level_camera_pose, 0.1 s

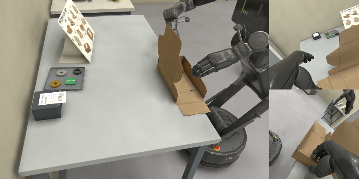R 262 657 1112, -1 100 -2, 21 -1 -98, 21, tips 15 29 125, 21 65 125, 4 66 126, -12 66 122, -28 67 109. L 325 521 750, -23 93 27, 95 15 28, 96, tips 15 12 123, 21 -106 124, 4 -106 125, -12 -107 122, -28 -104 103. Base. Camera 1551, 3 65 76, 100 -4 0
R566664528499600498521499402021t500500500i500500500m500500500r500500500l500500500 L581630438477593527595515528096t500500500i500500500m500500500r500500500l500500500 B500500500

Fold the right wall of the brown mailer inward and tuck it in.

R566666528500600500522500402029m499516504 L575642435472590533593516534096i500501500l500499500
